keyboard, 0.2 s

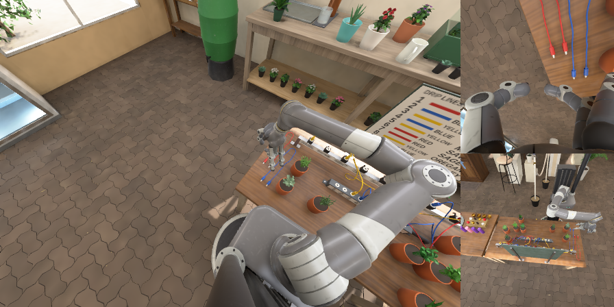R 179 698 429, -20 98 7, 45 16 -88, 25, tips 0 -25 158, 30 125 157, 0 23 160, -30 124 157. Base. Head 35 61. Camera 858, 0 87 49, 100 0 0

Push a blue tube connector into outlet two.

> a25 f23 s17 k2 q3 j7
